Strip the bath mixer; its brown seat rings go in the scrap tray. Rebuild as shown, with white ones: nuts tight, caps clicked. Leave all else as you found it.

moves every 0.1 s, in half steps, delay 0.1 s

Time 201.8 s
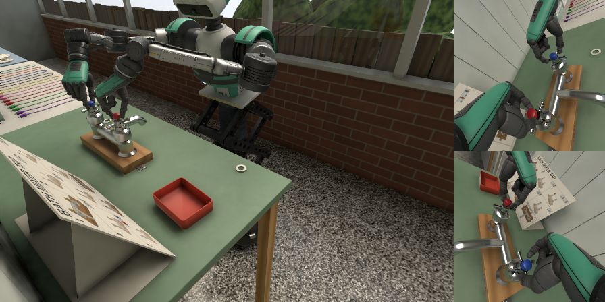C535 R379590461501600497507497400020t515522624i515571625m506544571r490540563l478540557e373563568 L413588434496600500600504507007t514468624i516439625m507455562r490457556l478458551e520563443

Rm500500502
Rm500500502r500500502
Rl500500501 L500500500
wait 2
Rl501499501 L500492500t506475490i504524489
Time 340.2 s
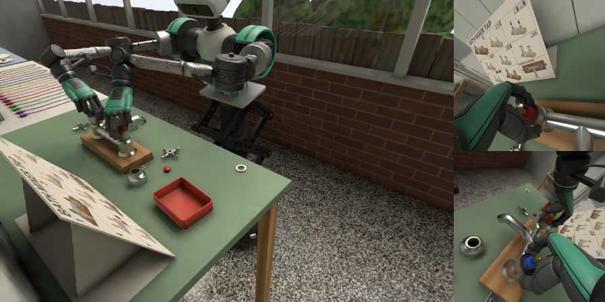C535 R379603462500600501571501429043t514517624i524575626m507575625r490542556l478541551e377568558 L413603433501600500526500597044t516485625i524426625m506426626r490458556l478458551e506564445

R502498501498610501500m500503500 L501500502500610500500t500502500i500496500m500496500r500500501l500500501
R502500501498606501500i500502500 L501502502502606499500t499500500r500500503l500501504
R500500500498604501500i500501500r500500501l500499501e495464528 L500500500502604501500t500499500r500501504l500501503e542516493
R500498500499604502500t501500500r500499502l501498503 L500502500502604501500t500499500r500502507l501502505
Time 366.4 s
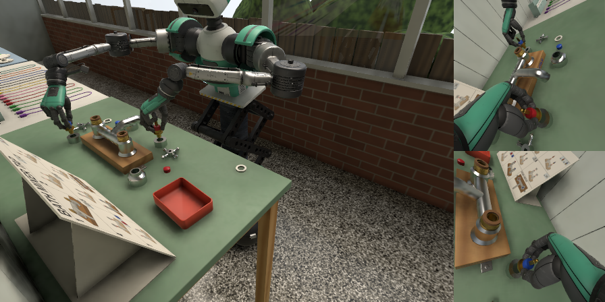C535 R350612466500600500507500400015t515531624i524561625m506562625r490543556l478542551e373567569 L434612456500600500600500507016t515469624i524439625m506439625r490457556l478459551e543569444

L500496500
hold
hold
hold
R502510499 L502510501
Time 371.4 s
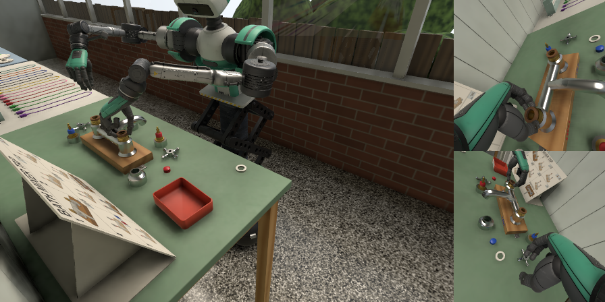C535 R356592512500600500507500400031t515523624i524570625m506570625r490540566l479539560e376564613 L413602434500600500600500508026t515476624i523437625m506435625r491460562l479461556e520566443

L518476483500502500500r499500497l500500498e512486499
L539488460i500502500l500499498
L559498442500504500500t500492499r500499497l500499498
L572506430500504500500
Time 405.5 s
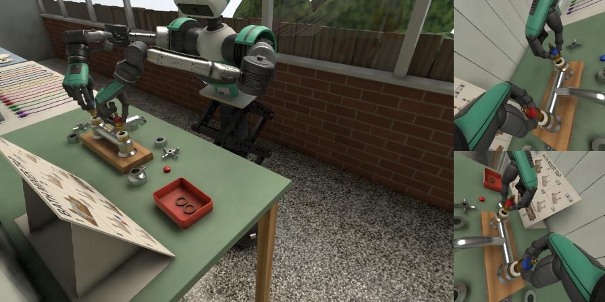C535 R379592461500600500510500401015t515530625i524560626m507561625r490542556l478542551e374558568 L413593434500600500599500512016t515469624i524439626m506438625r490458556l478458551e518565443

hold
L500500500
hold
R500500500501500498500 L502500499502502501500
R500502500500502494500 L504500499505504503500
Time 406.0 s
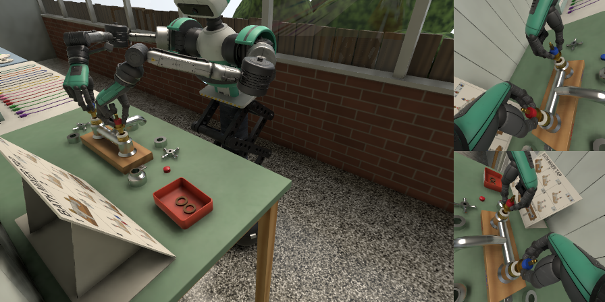C535 R379593461501600500510500401015t515530625i524560626m507561625r490542556l478542551e374558568 L413593434500600501599500512016t515469624i524439626m506438625r490458556l478458551e519566443

R500504500500502494500 L504502499505504503500
R501506502 L502506499
R502508501t503516495r500501499 L501508502
R502508501 L501510502
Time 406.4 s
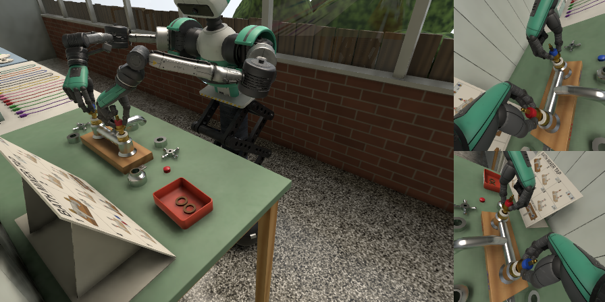C535 R379594461503600500509500400015t515530625i524560626m507561625r490542556l478542551e374559568 L413595433498600503599501510016t515469624i524439626m506438625r490458556l478458551e519567443

R500508500 L500510500
R500508500 L500510500
R500510500 L500508500
R501510502 L501508502
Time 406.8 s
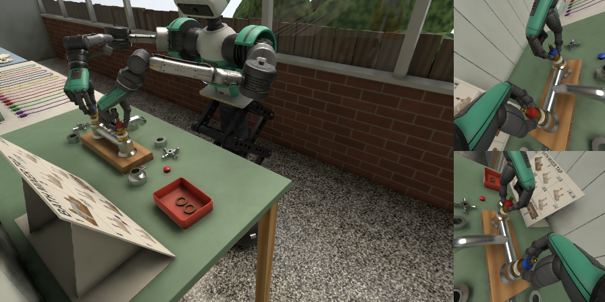C535 R379596461503600500509500400015t516531625i524560626m507561625r490543556l478542551e374560568 L413597433498600503599501510016t515469624i524439626m506438625r490458556l478458551e520568443

R501508502 L501508502
R501508502 L502510501
R500508500 L502510499
R500508500 L500510500
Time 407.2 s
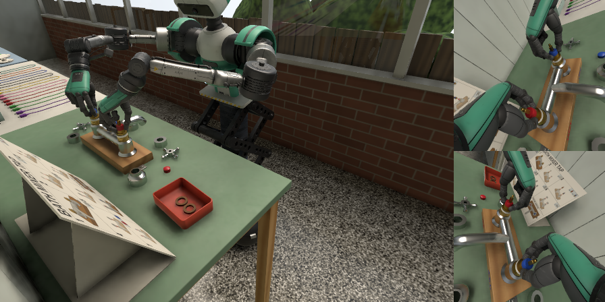C535 R379598462503600500509500400015t516531625i524560626m507561625r490543556l478542551e374561569 L413599433498600503599501510016t515469624i524439626m506438625r490458556l478458551e520569442

R500506500 L500506500
hold
L500506500
Lt500488496i499508497r500499499
Rt502515495 Li499507497m500505498
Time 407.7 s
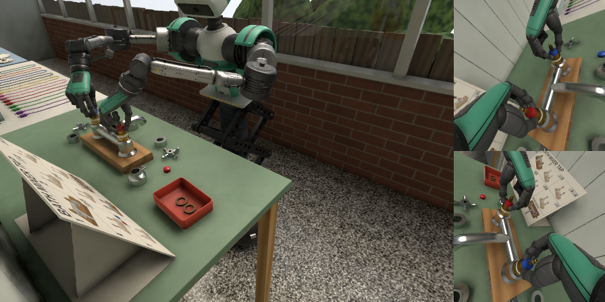C535 R379599461503600500509500400015t516531625i524560626m507561625r490543556l478542551e374561569 L413599433498600503599502510015t515469624i524439625m506438625r490458556l478458551e520569442

Rt501507498i499496499m500497499 Lt500494498i499503499m500502499
R500504500t500499500i500501500m500501500 L500504500t501500500i500499500m500499500r500501500
L500502500t500501500
R500502500t500499500i500502500m500502500 Lt500502500i500498500m500498500
R501486502t500498500i500502500m500502500 L500486500t500502500i500498500m500498500
R501462502t500497500i500503500m500503500 L501462502t500503500i500496500m500497500e496478501
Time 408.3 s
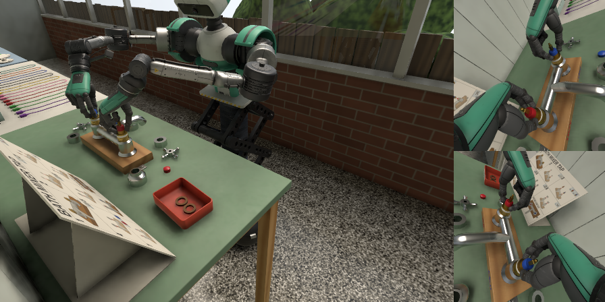C535 R379599461503600500509500400020t515528625i524563626m507563625r490543556l478542551e374561569 L413600433498600503599501510020t515471624i524437625m506436625r490458556l478458551e520569442

R500444500t500492500i500510499m500509500r500499502l500500502 L501440502t500508500i500490500m500491500r500501502l500501501
R502438499t500488500i500514499m500513500r500498506l501498505 L501436502t500513500i500485500m500486500r500501506l501502505
R498450501t500485499i500516499m500516500r500499504l501497505 L506446507t500514500i500485500m500485500r500501505l500501504
R490466501t500490500r500499506l501498505 L514462513l500501503
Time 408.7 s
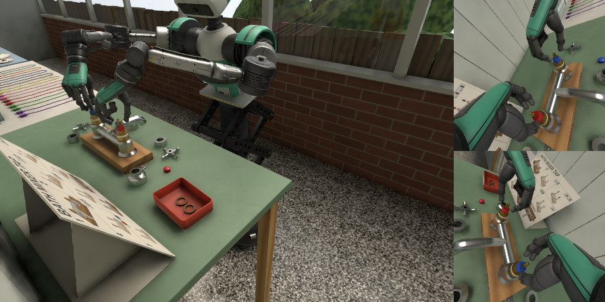C535 R380588462503600500509500400040t515519625i524574625m507574625r490541559l478541554e375557567 L413589434498600503599501510042t515481624i524424625m506425625r490460560l478460554e519564443

R470492504r500499505l500500503e501492502 L531482531r500500505l501502503
R446516509501500502500r500499505l500500502 L552500554499502498500l501501503
R428538512r500500502l500500502 L564522567498502499500e572506497
R422552511501502502500r500500501 L567544569498502499500l500500501
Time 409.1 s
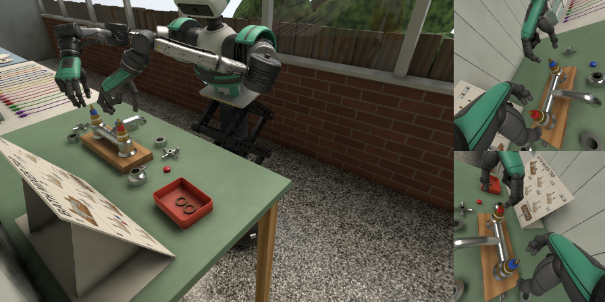C535 R372588462503600501509500400056t515511625i524582625m507582625r490540565l479540558e374558568 L421586441499600502600501509056t515488624i524418625m506418625r490460565l479461558e528564442

R422566511 L558568561499502498500r500500501l500500501
R428574510499502502500 L547584551l500500501
R438582509 L535596536499502498500
R450586508 L523602525
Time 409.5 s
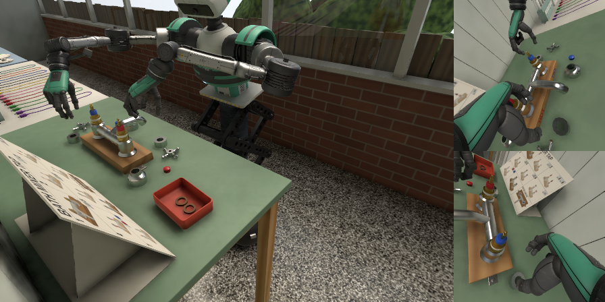C535 R356602465502600501508500400056t515511625i524582625m507583625r490540566l479539559e373565568 L432600453499600501600501509056t515488624i524418625m506418625r490460566l478461559e540570443

R468580505499500502500e498528501 L515592517499502498500
R484566502 L508574508e511518503
R494540502 L503544503
L502518501
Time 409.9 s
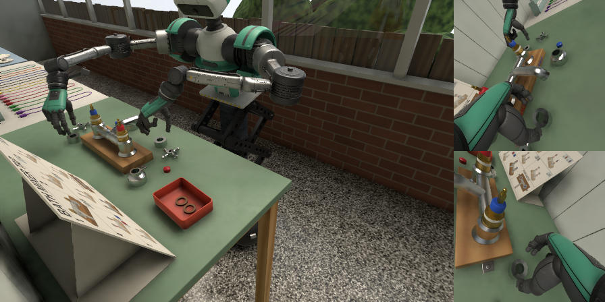C535 R350617465501600500508500400056t515511625i524582625m507583625r490540566l479539559e373570568 L435618456500600500600500508056t515488624i524418625m506418625r490460566l478461559e543574444

R501504502
hold
hold
R500498500
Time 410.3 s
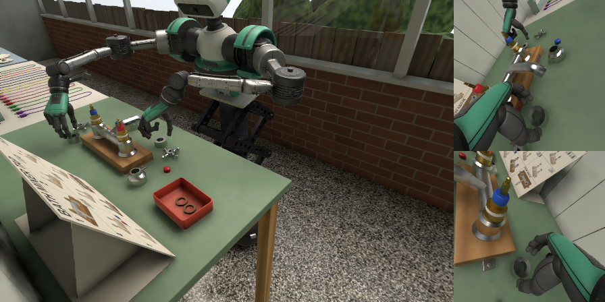C535 R350618465501600500508500400056t515511625i524582625m507583625r490540566l479539559e373570568 L435619456500600500600500508056t515488624i524418625m506418625r490460566l478461559e543574444

hold
R500498500 L499498498
hold
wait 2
R500516500501502502500 L499516502
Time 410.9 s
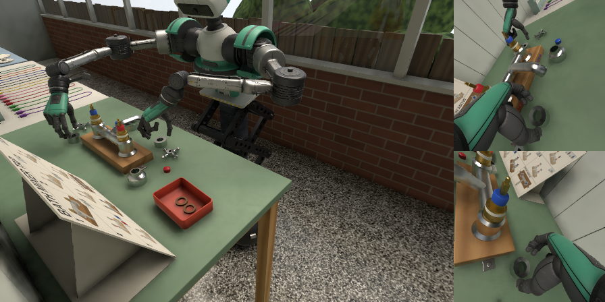C535 R350618465501600500508500400056t515511625i524582625m507583625r490540566l479539559e373570568 L435619455500600500600500508056t515488624i524418625m506418625r490460566l478461559e543574444

R500530500 L499532504
R501538502 L501540502
R500534500 L500534500498502501500
R500520500 L500520500
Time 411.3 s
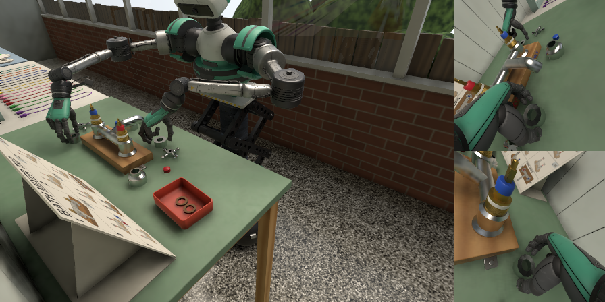C535 R350625465500600500507500400056t515511625i524582625m507583625r490540566l479539559e373573568 L434625456500600500600500507056t515488624i524418625m506418625r490460566l478461559e543577444

hold
hold
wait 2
Rt500505499i500495500m500495500 Lt500494500i500505500m500504500
hold
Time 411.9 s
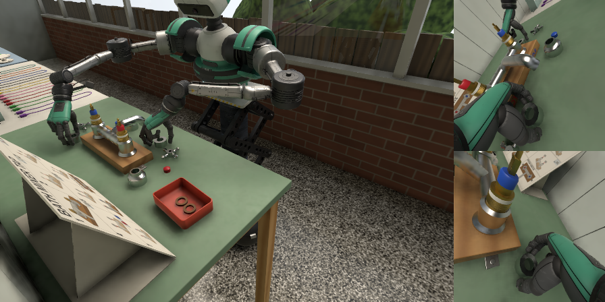C535 R350626465500600500507500400056t515511625i524582625m507582625r490540566l479539559e373573568 L434626456500600499600500507056t515488624i524418625m506418625r490460566l478461559e543577444

Rt500505500i500495500m500495500 Li500505500m501504500
Rt500504500i500495500m500495500 Lt500496500i500505500m501504500
Rt500504500m500495500 Lt500496500i500505500m500504500
Rt500504500i500496500m500495500 Li500505500m500504500
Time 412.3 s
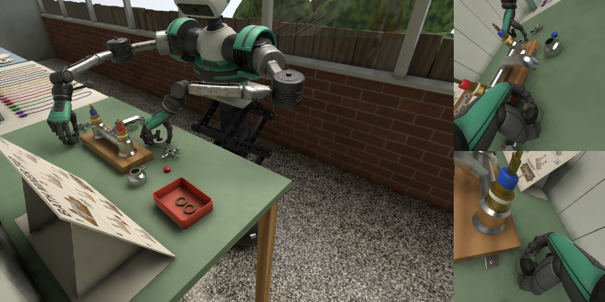C535 R350626465500600500507500400043t515517624i524575625m507575625r490540566l479539559e373573568 L434626456500600499600500507043t515482624i524425625m507423625r490460566l478461559e543577444

Rt500499500i500496500m499500500 Lt500502500i499500500m500504500
Rt500502500i499500500m499499500 Lm500504501
Rt500507499i499499500m500497499r500500498l500500499 Lt500497500i499502500m500499500
Rt501513498i499497499m500495498r500500497l501500497 Lt501492499i500505499m500501499r500500498l501499499
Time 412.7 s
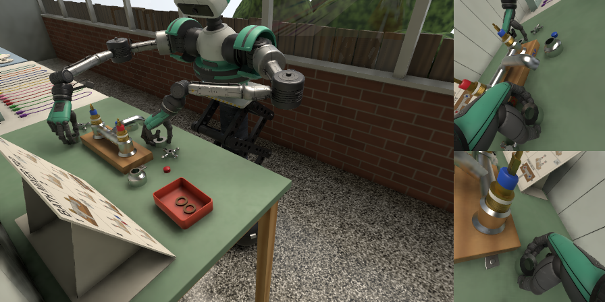C535 R350626465500600500507500400041t515518624i524574625m506574625r490540565l479539559e373573568 L434626456500600499600500507043t515484624i523426625m506427625r490460566l478461559e543577444

Ri500496499 Lt501487499i500506499m500503499r500500497l501499497
Ri500494499m500494498r500500497l501501497 Li500507499
R501488502m500493499r500500497l500500498 L500488500500496500500t501489498m500505499r500500497l501500497
R501470502500496500500t500511499l500500498 L500468500500490500500t501489498i499508499r500500497
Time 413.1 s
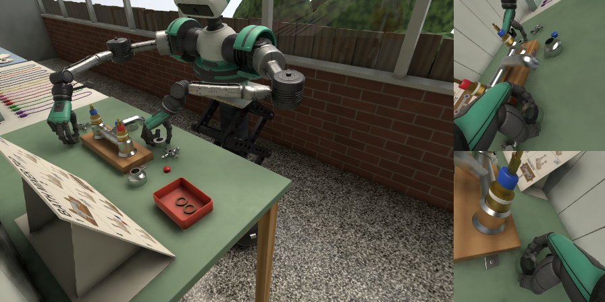C535 R350625465500600500507500400039t516519624i524573625m506573625r491540561l479540556e373573568 L434626456500600500600500508040t515481624i524427625m507427625r490460563l479460556e543577444

R502444499500492500500m500494499r500500497l500500498 L500444500500482500500l500500498
R506424498500490500500 L498424499500474500500r500500497l500500498
R510408497500488500500r499501497l500501498 L494410493500468500500e480464495
R516404498500484500500 L489404489500464500500r500499497l500499498e471458493
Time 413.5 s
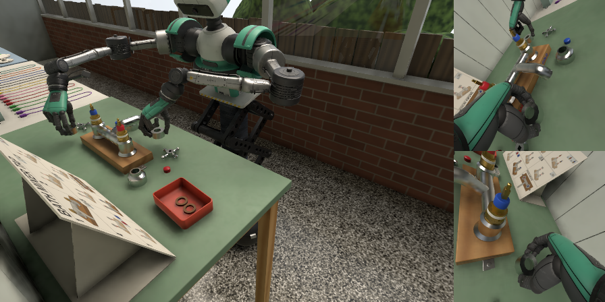C535 R351612465500600500514500401039t515519625i524573625m506573625r490540558l479540553e374568567 L434612455500600500597500524039t515481624i524427626m507427625r490460560l479460554e541572443

R524402497500484500500 L483404484500462500500e461458494
R532406495500484500500r500501499l500501498 L478408479500462500500e451464495
R544408494500484500500e508458485 L471410469500462500500r500499498l500499499e448458498
R560420492502484499500e510462485 L463418463500462500500
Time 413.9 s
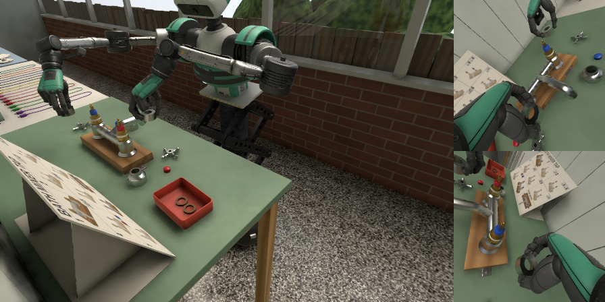C535 R357593464499600500525500403039t515519625i524573625m506573625r490541557l478542551e375561564 L429593450500600500587500549039t515481624i524427626m507427625r490459557l479459552e532564442

R574434490500484500500r500501499e507470490 L454430453500462500500
R586458489499484498500e504482493 L445448445499462498500r499499499l500499499
R582482488499486498500 L442470439499462498500
R568500489500488500500 L442494441498464501500
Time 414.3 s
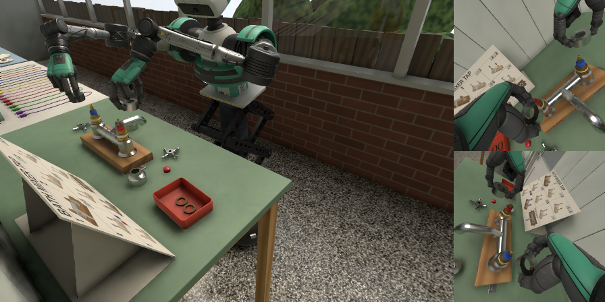C535 R373583462500600500536500407039t515519625i524573625m506573625r490542556l478542551e376557563 L419582440501600501570499571039t515481624i524427626m507427625r490458556l478458551e518557444

R546520493500492500500 L454520453498472501500
R522534498 L474540474498484501500
R506544500 L491552490498492501500
R501548502 L499558498
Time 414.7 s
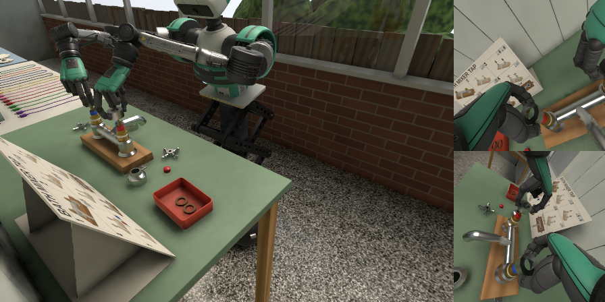C535 R379589461499600500539500408039t515519625i524573625m506573625r490542556l478542551e375559564 L412588433501600501560499580039t515481624i524427626m507427625r490458556l478458551e511559445

R501544502 L502548499499500502500e509518495
R500532500 L502538501e512508497
R500516500 L502520501e506504498
R501506502 L501508502
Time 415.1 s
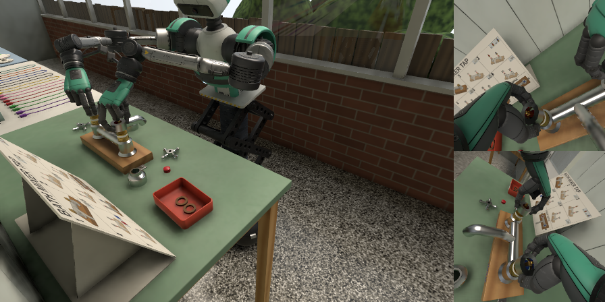C535 R379596461500600500539500408039t515519625i524573625m506573625r490542556l478542551e375562564 L413596433500600500560500580039t515481624i524427626m507427625r490458556l478458551e512562444

hold
L500500500
Rt501512498i499496500r500501500
hold
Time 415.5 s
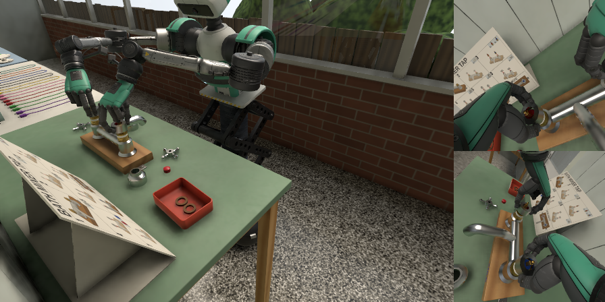C535 R379596461500600500539500408039t515519625i524573625m506573625r490542556l478542551e375563565 L412597433500600500560500580039t515481624i524427626m507427625r490458556l478458551e512562444

hold
L502498501
hold
L501498502
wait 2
L500500500
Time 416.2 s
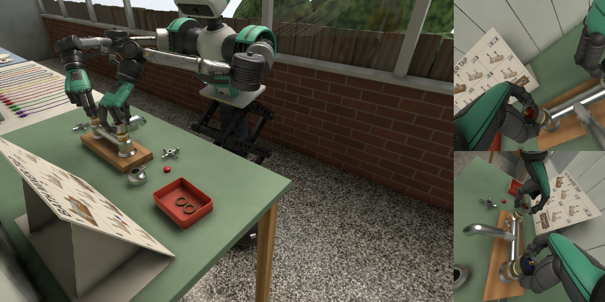C535 R379596461500600500539500408039t515519625i524573626m506573625r490543556l478542551e375563565 L413597433500600500560500580039t515481624i524427626m507427625r490458556l478458551e512562444

R502502501 L502504501
R502508501 L502508501
R501510502 L502510501
R499510502 L501510502
R501510502 L500510500
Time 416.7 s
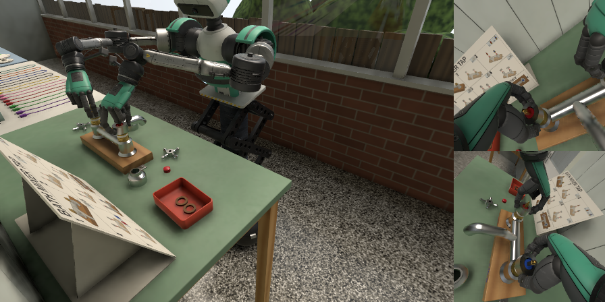C535 R379598461500600500539500408039t515519625i524573626m506573625r490543556l478542551e374563565 L413599433500600500560500580039t515481624i524427626m507427625r490458556l478458551e513563444

R501510502 L500510500
R500510500 L500510500
R500510500 L501510502
R502510499 L501510502
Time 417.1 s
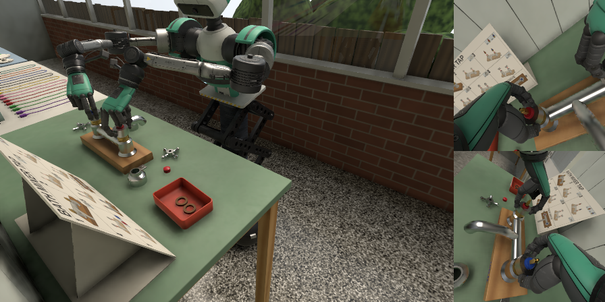C535 R379600462500600500539500408039t515519625i524573626m506573625r490543556l478542551e374565565 L413601433500600500560500580039t515481624i524427626m507427625r490458556l478458551e513564444

R502510499 L502510501
hold
L501504502
L500504500
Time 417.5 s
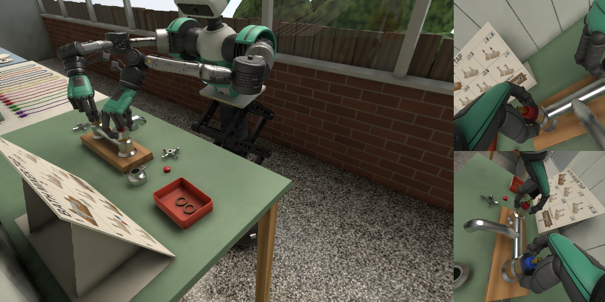C535 R379602462500600500539500408039t515519625i524573626m506573625r490543556l478542551e374565565 L413602433500600500560500580039t515481624i524427626m507427625r490458556l478458551e513565444

hold
R500500500 L500500500500500500500
hold
hold
hold
L500500500
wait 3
R500500500500502500500 L500500500500502500500
R500500500502510499500t502516496i500493498m499492498 L500502500500512500500t502484497i499510498m500506499r500499500
R500502500502524499500t502517496 L501502502502526499500t502483497i499511498
R502502501500550500500 L499502502501550498500
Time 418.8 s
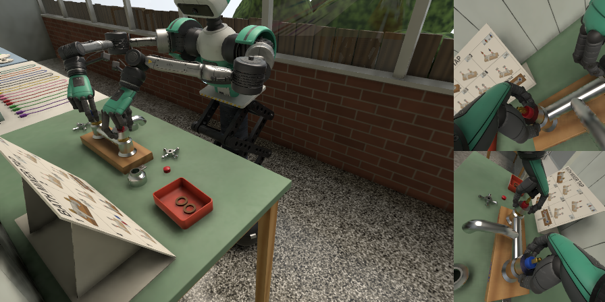C535 R379602462500600501532501405039t515519624i524572625m506573625r490543556l478542551e374565566 L413602433500600500566500575039t515481624i524427626m507427625r490457556l478458551e515565443

R502502501500574500500 L499502502499574498500
R501502502500590500500 L499502502500590500500
R500500500501598502500e506458498 L499502502502600501500
R500500500501604502500 L499502502502604501500
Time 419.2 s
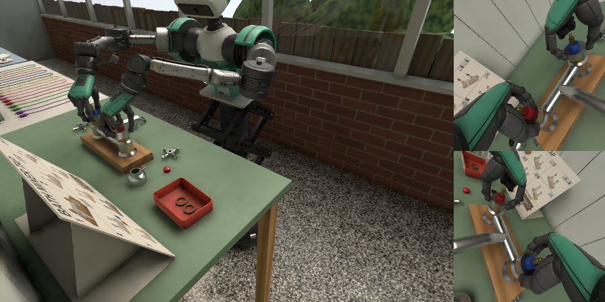C535 R379602462500600500474500403038t515520624i525573625m506573625r490543556l478542551e374559569 L413602433501600500597499526039t515481624i524427626m507427625r490457556l478458551e519569443

R500502500501606502500 L499504502502606501500
R498502501501610502500 L499504502502610499500
R498502501501614502500e538476419 L499504502502614499500e418502519
R498502501502610501500 L499504504500612500500
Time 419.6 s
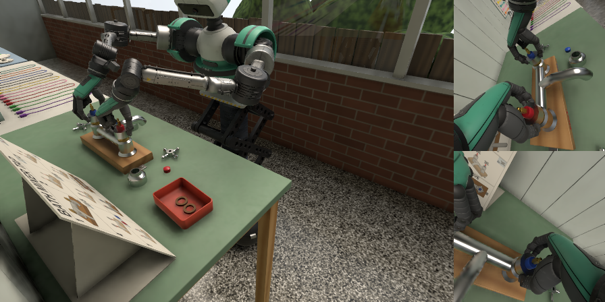C535 R379602462501600499415501448038t516520624i525573625m506573625r490543556l478542551e379553558 L413602433501600500588499452039t515481624i524428626m507428625r490457556l478458551e509572445

R498502501502600501500 L501504504500600500500
R498500501502574501500 L501504504502574499500
R498500501502538501500 L499504504502538499500
hold
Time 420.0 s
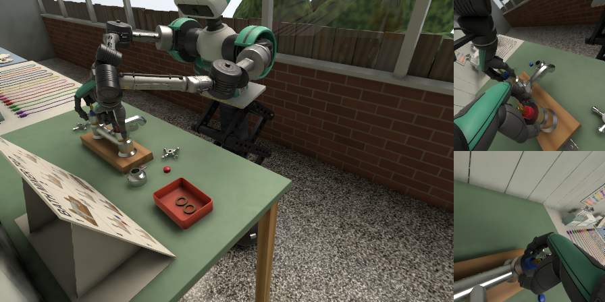C535 R379602461501600500400501497038t515519624i525572625m506573625r490543556l478542551e385553546 L413602434499600500552501415039t515482624i524428626m507428625r490457556l478458551e493569451

L501504504
hold
hold
L498500501500500500500
hold
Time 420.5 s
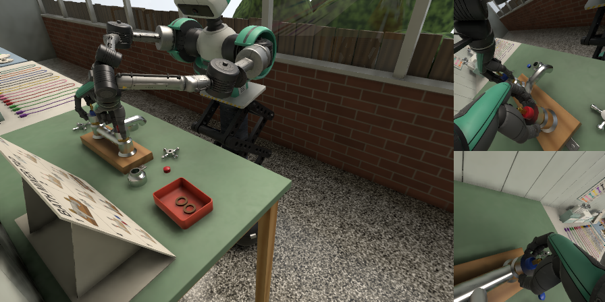C535 R379602461500600500400500497038t515519624i525572625m506573625r490543556l478542551e386553546 L413602434499600500552501414039t515482624i524428626m507428625r490457556l478458551e493569451

hold
L501500502
L498500501
hold
hold
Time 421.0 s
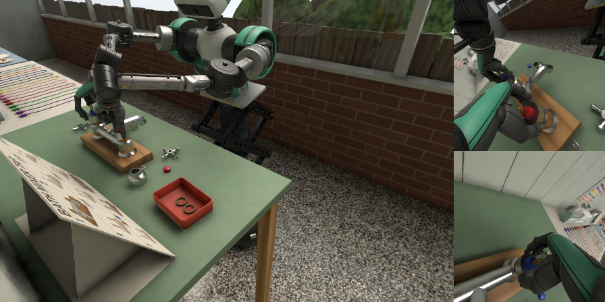C535 R379602462500600501400501497038t515519624i525572625m506573625r490543556l478542551e386553546 L412602433499600500552501414039t516482624i524428626m507428625r490457556l478458551e492569451

hold
R500502500500498500500t502512498i499495500m500494499 L501502502499498498500t501487498i499507498m500503499
R498502501500492500500t500504500i500499500m500498500 L501504504499490498500t500496500i500502500m500501500
R498500501500462500500t500499500i500501500m500501500 L501504502499462498500t500501500i500499500m500499500
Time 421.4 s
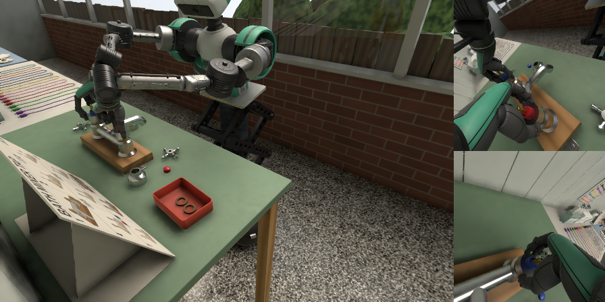C535 R379602462500600501400500495039t516519624i524573625m506573626r490543556l478542551e385553546 L412602434500600500554500416040t515483624i524428625m507428625r490457556l478458551e494569451

R500500500500430500500t500499500i500501500m500502500 L500504500499430498500t501501500i500498500m500498500
R501500502499404498500t499499500i500502500m500503500e456508579 L500500500500402500500t502501500i500497500m500498500
R501500504499390498500t499499500i500503500m500503500 L501496502500388500500t501502500i500497500m500498500e604502469
R501496504498384499500t499497500i500503500m500503500 L501496502501384502500t500504500i500496500m500496500
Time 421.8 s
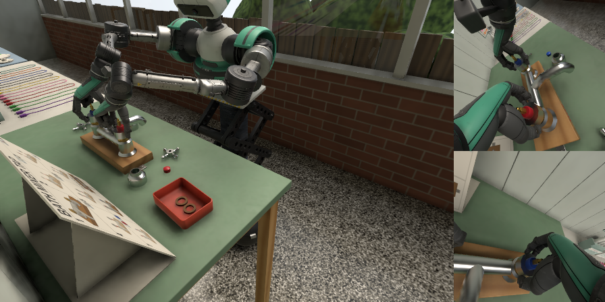C535 R379602462500600501420501440044t516516624i525575625m505576626r490543556l478542551e378555560 L412603434502600499592498461045t516485625i524425626m507426625r490457556l478458551e511573444

R502498501498384499500t500498500e473526566 L501496502501386502500
R500498500497390497500t500499500m500502500r500499502l500498502 L500498500499390502500t500500499i500497500m500497500r500500503l500500502
R500498500499394496500i500501500l500499504 L499498498499396502500t500498500r500500504l501502505
R498498501497396497500m501501500r500498506l500499503 L501498498499398502500r500503507l501503506
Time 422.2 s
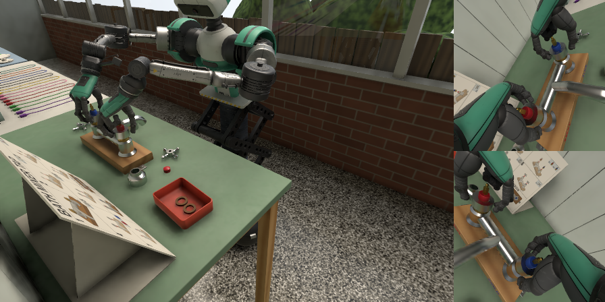C535 R380602462500600502485502401048t515514624i525577625m505578626r490542558l478540553e374560569 L413603434501600500593499537050t515486624i524421626m507422625r490457558l478458553e519568442

R498498499498396499500i499501500r500499504l501499505 L501498498500398500500r500502504l500501503e462474506
R498498499498394499500i499501500 L501498498500394500500r500500503l500500502
R501498498499388496500r500500502l501499504e526520422 L502498499499388498500r500500502l500500502
R502498499499388496500l500500502 L502498499499388498500r500500502
